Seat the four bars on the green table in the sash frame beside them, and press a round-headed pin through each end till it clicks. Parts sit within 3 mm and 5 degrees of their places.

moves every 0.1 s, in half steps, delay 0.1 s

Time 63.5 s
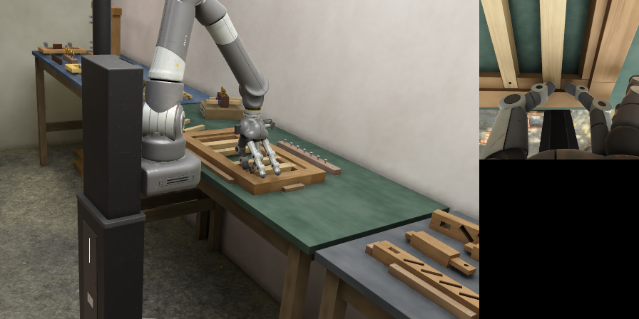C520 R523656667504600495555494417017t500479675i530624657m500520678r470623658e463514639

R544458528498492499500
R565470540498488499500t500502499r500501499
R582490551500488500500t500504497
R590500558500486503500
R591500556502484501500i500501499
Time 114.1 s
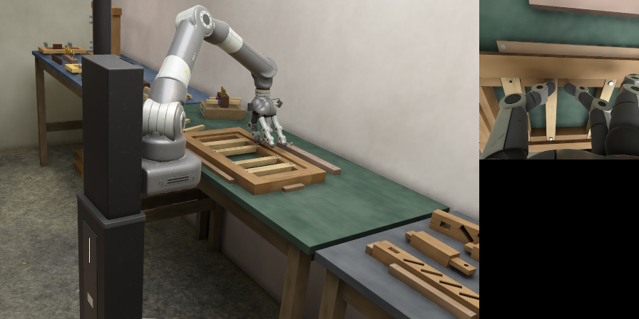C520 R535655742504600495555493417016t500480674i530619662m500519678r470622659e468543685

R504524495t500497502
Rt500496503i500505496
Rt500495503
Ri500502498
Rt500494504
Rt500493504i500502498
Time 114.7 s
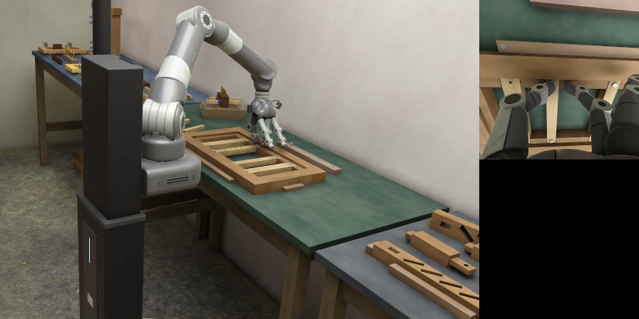C520 R535657742504600496555494417015t500481674i530622659m500519678r470622659e468543685

R505514494i500504497
R505502494t500493504
R516482503496496499500i500502498
R533460514498488499500
R555462527502480501500t500501499
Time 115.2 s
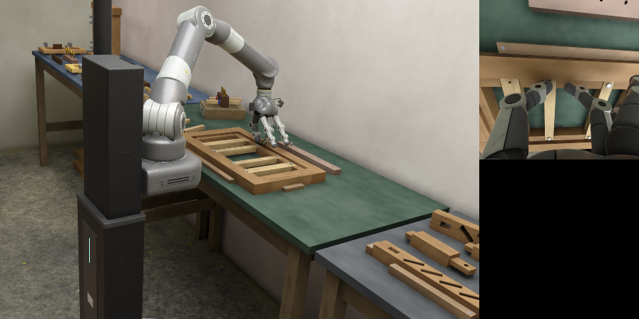C520 R538653742504600494557493418021t500475678i530624657m500519678r470622659e469543684

R576482536503472503500t500503498r500503497
R590500542503468503500t500504498
R591502543503468503500
R585500541505470504500r500504496
R579504536505472504500r500504496
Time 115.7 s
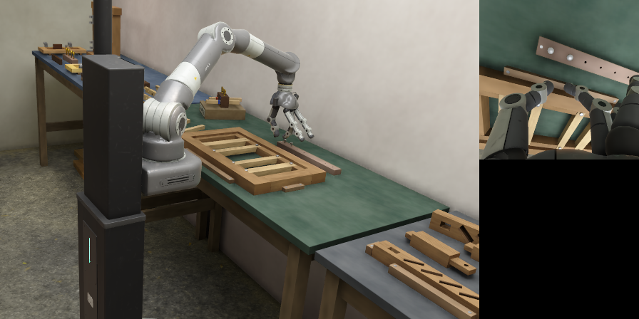C520 R560649753503600497578496437018t500478676i530624657m500519678r470622660e486554688

R558512527503480503500
R530520514502490501500r500504496
R510516503r500503497
R502508501
hold
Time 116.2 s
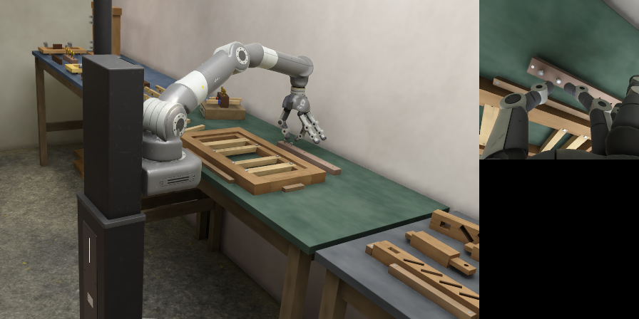C520 R570653757501600499585498447018t500478676i530624657m500519678r470622660e500569689

R500500500
hold
Rr500503497
hold
R497500500
Rr500503497
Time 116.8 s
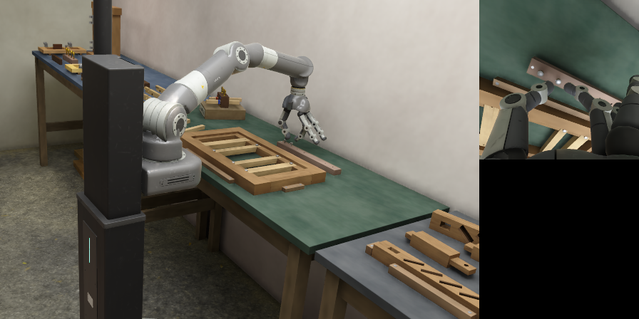C520 R570653758501600499585498447018t500478676i530624657m500519678r470620661e500569689

hold
hold
R502508501r500503497
R502514501
R500518500r500503497
R501516498r500507494
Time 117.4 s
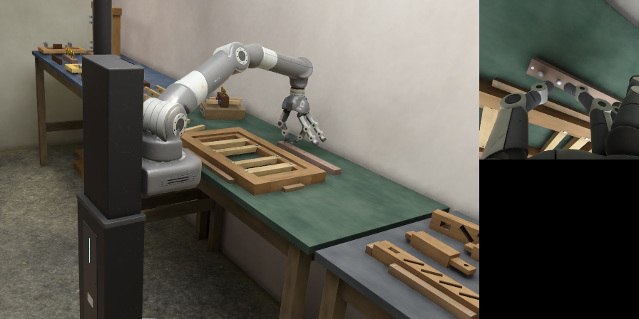C520 R570654758501600499585498447018t500478676i530624657m500519678r470618663e500570690

R500514500
R500512500501500498500r500508493
Rr500503497
hold
hold
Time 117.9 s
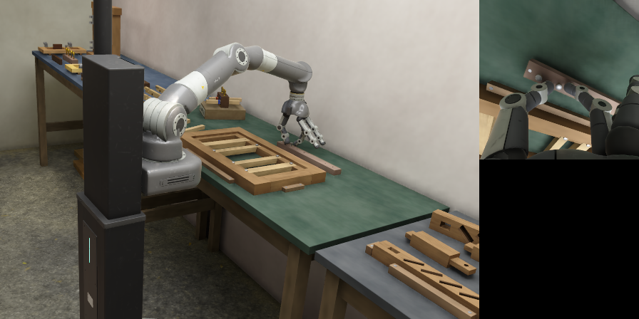C520 R570658758502600499585498447018t500478676i530624657m500519678r470625657e500570690

Rt500506500m500496501
hold
Rt500506499m500495500
Rt500506500m500494500
Rt500502499m500496499r500499501
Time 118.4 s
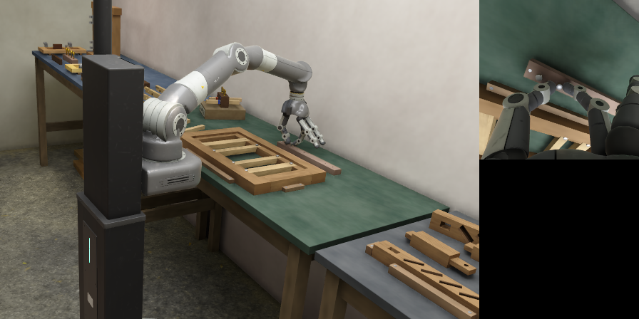C520 R570658758502600499585498447010t500483676i530624657m500516679r470625657e500570690

Rt500502499i500497503m500496498r500496504
Ri500494505r500494505
Ri500495504
hold
Ri500497502r500497502
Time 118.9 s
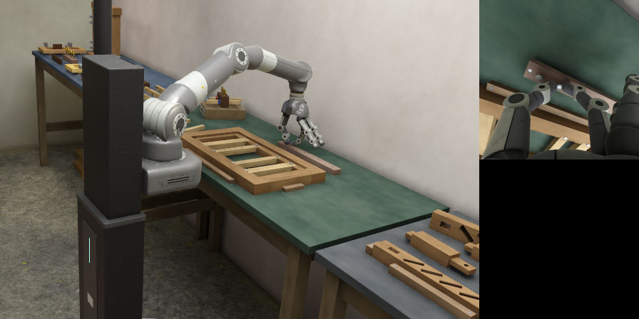C520 R570658758502600499585498447009t500483676i530619662m500516678r470619662e500570690

hold
R500494500
R500480500
R498462499
R497444497
R477448494500502500500
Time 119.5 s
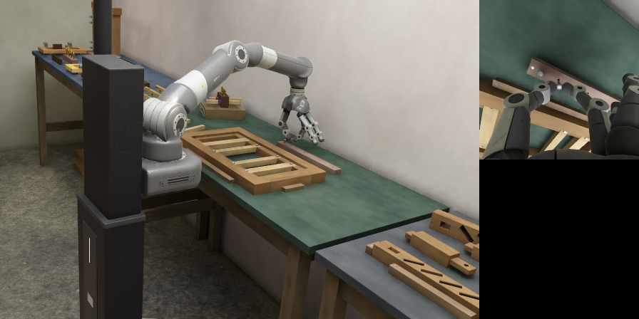C520 R570652758502600500585498447009t500483676i530617663m500516678r470617663e499568689

R442472486500508500500
R417492479500512500500
R405498477497512500500
R402500474497514500500
R398500473498514499500e419442483
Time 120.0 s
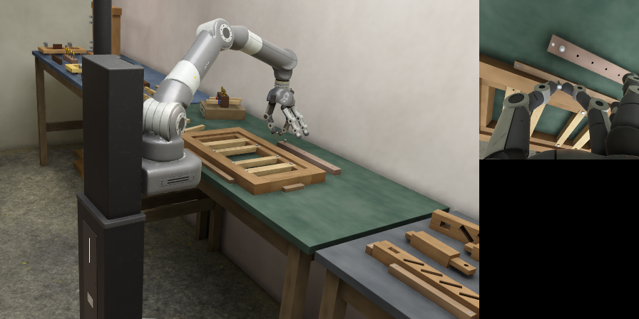C520 R551647753502600499580498440009t500483676i530617663m500516678r470617663e485551686

R396498472498514499500e421448480
R398498474499514502500e431454474
R401500473497514500500
R398500474497514500500
R397500475497514500500
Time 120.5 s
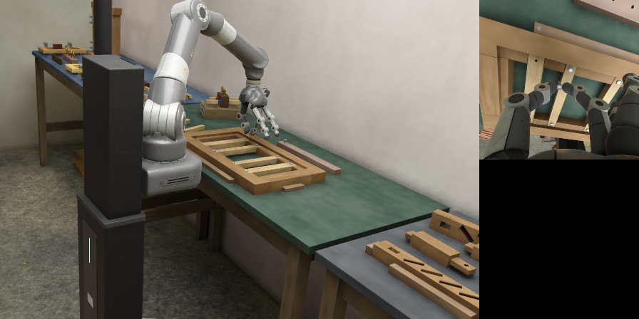C520 R522647745503600499571497429009t500483676i530617663m500516678r470617663e464537679

R399500475497512500500
R401500473498512499500
R398500474500514500500
R398500474499514502500
R406502475497512500500
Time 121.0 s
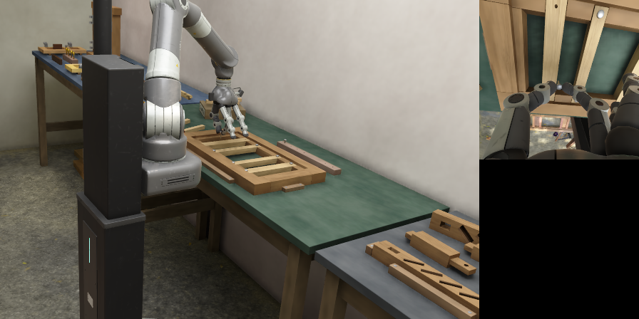C520 R493647738503600499560497420009t500483676i530617663m500516678r470617663e448527668

R418506480497510500500
R450516488499506502500
R484524495
R500518500
hold
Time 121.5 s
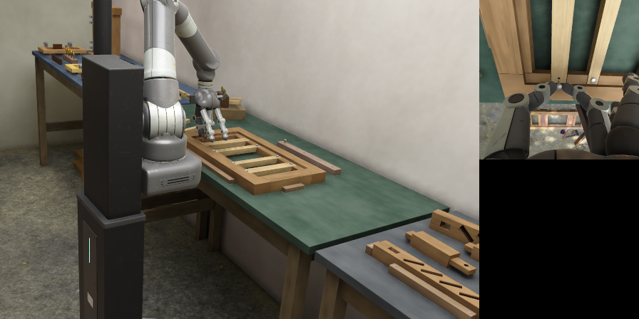C520 R479651734503600497555496417009t500483676i530617663m500516678r470617663e441525663

R498500499500500500500
R500500500
hold
R503508500
R501514498
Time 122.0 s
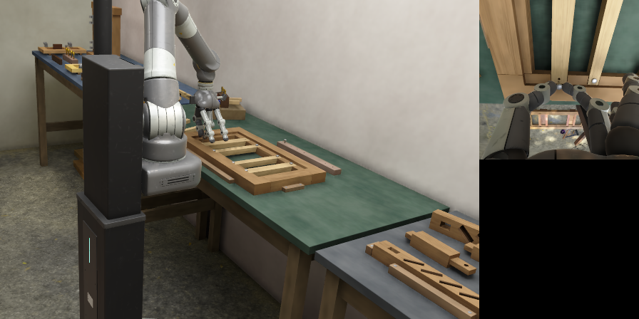C520 R479651734503600497555496417009t500483676i530617663m500516678r470617663e441525664

R501516498
R500512500
R500506500
hold
hold
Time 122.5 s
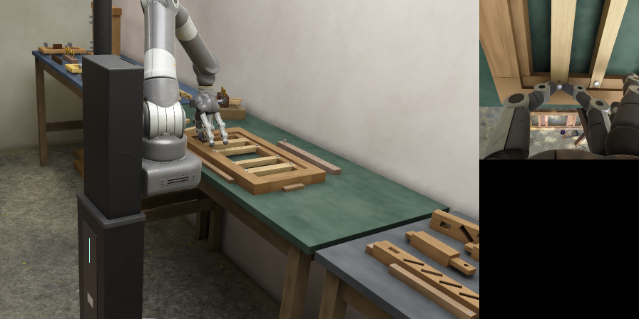C520 R479654734503600497555496417009t500483676i530617663m500516678r470617663e441526666

R500504500t500504498m500495498
R500506500t500508496i500497502m500488495r500497502
R500510500t500513494i500493505m500480491r500493505
R500512500t500515494i500492505m500477490r500492505
R501510498i500492505m500477490r500492505
R501510498i500492505r500492505
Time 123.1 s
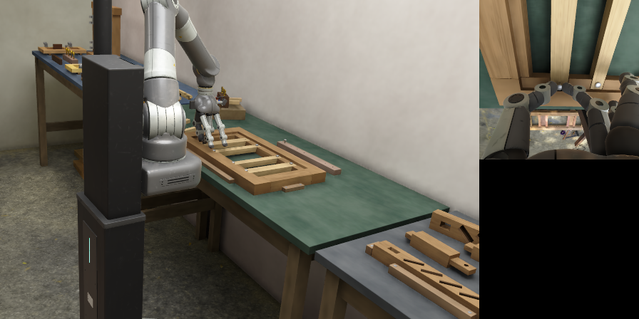C520 R479656734502600497555496417006t500485675i530611667m500515677r470611667e441527667

Ri500492505r500492504
Ri500492504r500492504
Ri500491504r500493504
hold
R500502500t500510496i500497502m500483493
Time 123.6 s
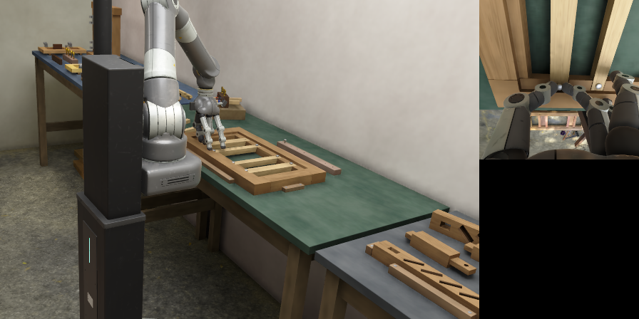C520 R479657734502600497555496417006t500485675i530599674m500515678r470599674e441527667

R500500500t500503499i500502499m500494498r500500499
R500496500t500499500i500504498m500501500r500502499
R501482498t500498500m500502500r500502499
R504468495498502499500t500497500m500503500
R510474485495502496500t500496500i500504498r500503498
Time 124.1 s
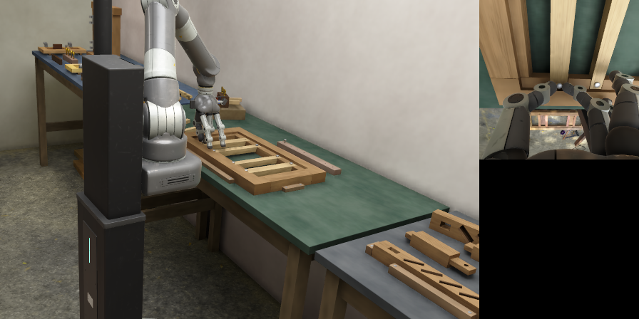C520 R479654734503600497555496417009t500483675i530599674m500516678r470600673e441527666

R515492479493500497500t500496500i500513493r500513492
R511504486i500515491r500518489
R505510494t500498500i500515490m500501500r500517489
R501514498i500513491r500511492
R500518500i500509493r500506495
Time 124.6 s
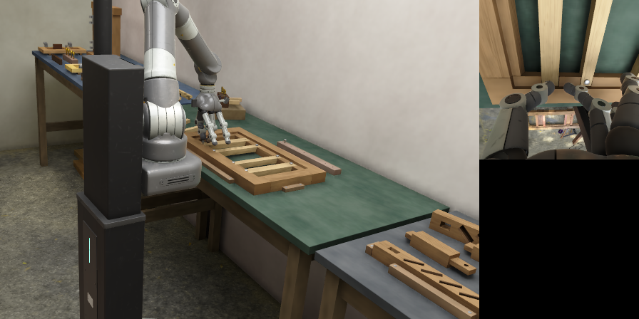C520 R481653731504600494555492417016t500479675i530616664m500519678r470619662e441526665

R500520500i500505496
R498524499t500498501i500502498r500502498
R500528497t500498502
R503526497
R504524495t500496503
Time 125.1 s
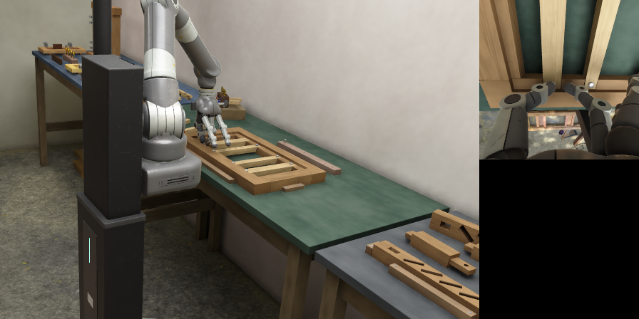C520 R481656732504600495555493417015t500481674i530623658m500519678r470623658e441527667

Rt500495503
hold
Rt500493504
R505522494
R505510494t500492504
R508494496t500492504
R525474507497496497500t500493504
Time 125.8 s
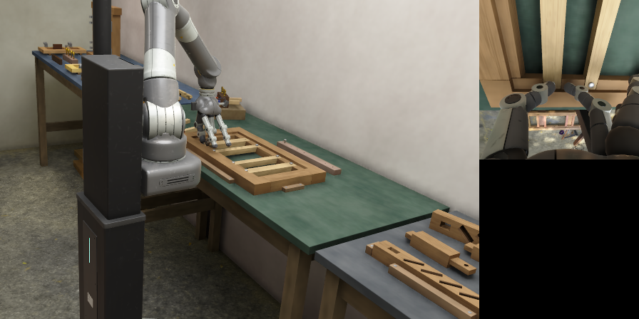C520 R481656731503600495555494417016t500480675i530623658m500519678r470624658e442527666

R548458521498492499500t500496502
R573468531500490500500t500502499i500501499
R591490540502486501500t500504498r500501499
R597502543502484501500t500504498
R598500541502486501500
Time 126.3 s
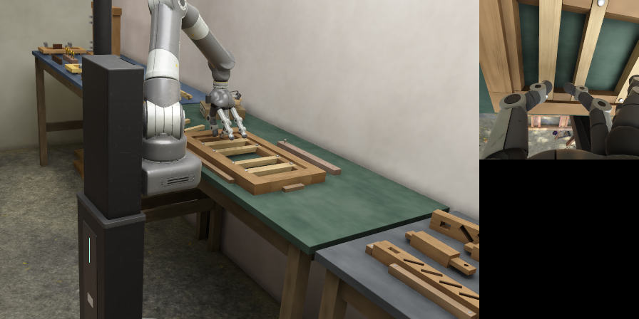C520 R497650738504600495562493422021t500475677i530624657m500519678r470624658e448529671

R598498541502486501500t500502499
R598500541503486500500
R598502541504486501500
R598500541503486503500
R599500540503486503500
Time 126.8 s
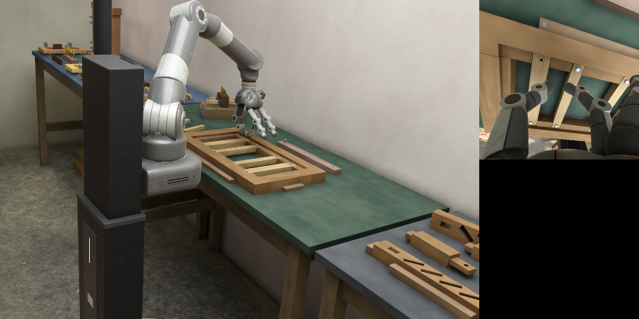C520 R524650749503600496572495431018t500478676i530624657m500519678r470624657e465540682

R598500541503486500500
R598500541503486500500
R595500541504486501500
R583502534504488501500
R571502530503490500500
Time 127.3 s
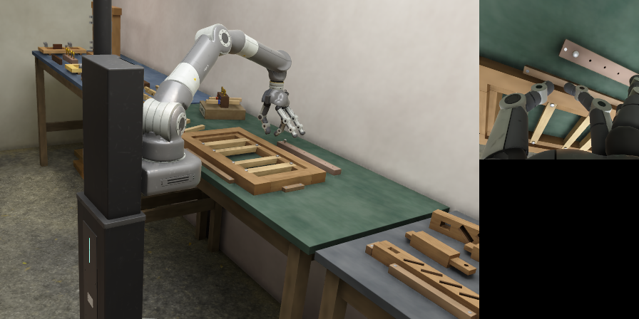C520 R551650761502600498581497442018t500478676i530624657m500519678r470625657e486559690

R554504526503492500500
R533518517
R516520508503498500500
R505510504
R501502498500500500500
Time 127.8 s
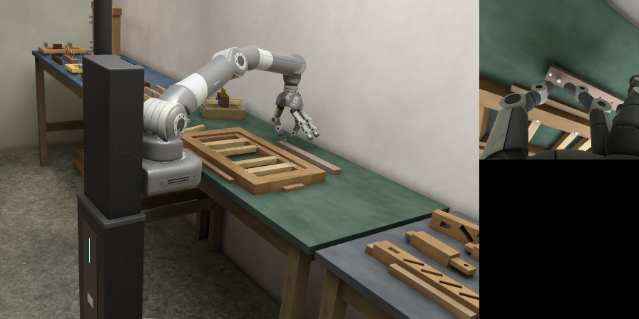C520 R564653766501600499585498447018t500478676i530624657m500519678r470625657e499575692

hold
R500500500
hold
R500504500
R502514501
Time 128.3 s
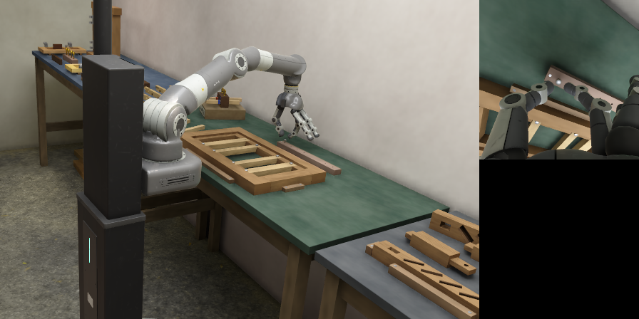C520 R564653766501600499585498447018t500478676i530624657m500519678r470625657e499575692

R502522501500498500500
R500522500
R500516500
hold
hold
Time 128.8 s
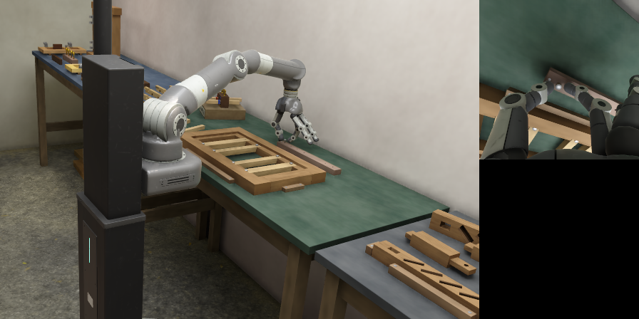C520 R564658767501600499585498448018t500478676i530624657m500519678r470625657e500577693

Rt500503500m500498500
Rt500505500m500495500
Rt500505500
Rt500505500m500495500
Rt500502500m500498500
Rt500502499i500498502m500497499r500498502
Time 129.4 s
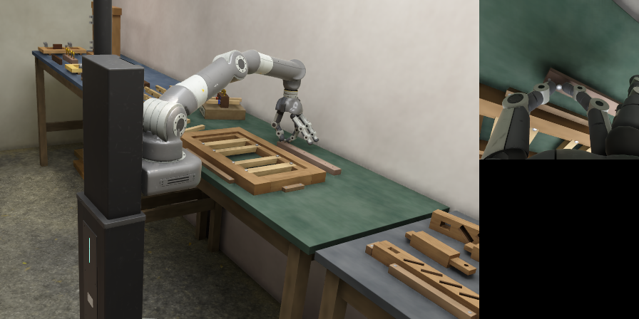C520 R564658767501600499585498448010t500482676i530624657m500516678r470625657e500577693

Ri500496504r500495504
Rt500503499i500495505m500495498r500494505
Ri500494505r500494505
Ri500498502
hold
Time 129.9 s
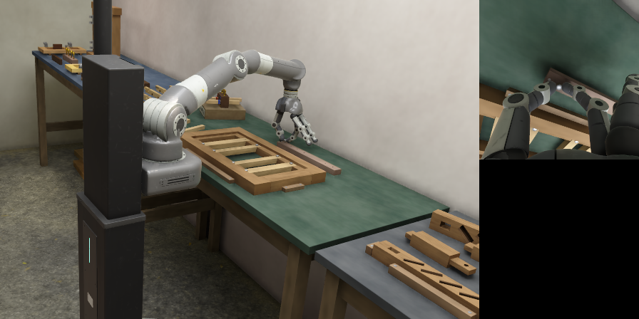C520 R564658767501600499585498448009t500483676i530620662m500515678r470619662e500577693

Ri500499500r500498502
R500490500i500500499
R500478500i500499500
R500458500i500498501r500500499
R498446499500502500500
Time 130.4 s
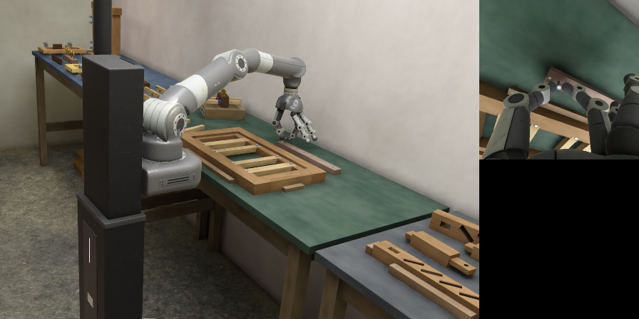C520 R564655767501600499585498448009t500483676i530618662m500515678r470616664e500576693

R470456496500510500500i500498502r500499500
R437478492500518500500
R413488493498524499500
R404494491498526499500e412434501
R402500490498528499500
